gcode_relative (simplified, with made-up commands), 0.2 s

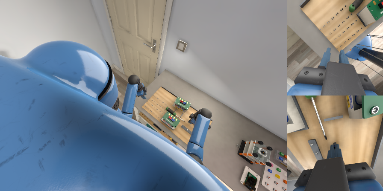R 497 -133 36, 0 0 -100, 100 1 0, 4. L 378 293 155, 20 -26 -95, -78 -62 0, 30. Base. Camera 80 43 874, 36 32 -88, 66 -75 0

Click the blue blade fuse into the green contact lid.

T1 G91 G1 X-9.7 Y11.6 Z22.9 A0.8 B-1.8 C-0.6 S0.0
